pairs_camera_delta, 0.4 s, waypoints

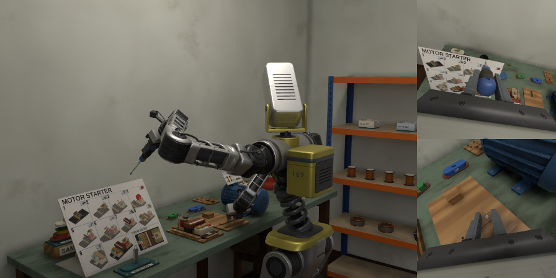R 113 377 2177, -26 50 83, 94 -6 33, 22. L -235 42 1760, -59 54 60, 65 -11 75, 32. Base. Camera 717, 0 -99 -14

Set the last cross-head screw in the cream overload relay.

R: position x=+0 y=-1 z=+0 rotation rx=+0.0 ry=+0.0 rz=-0.5 grip=-3 | L: position x=+0 y=+0 z=+0 rotation rx=+0.0 ry=+0.0 rz=+0.1 grip=-9 | base forward=+0 left=+0 turn_left=+0.0
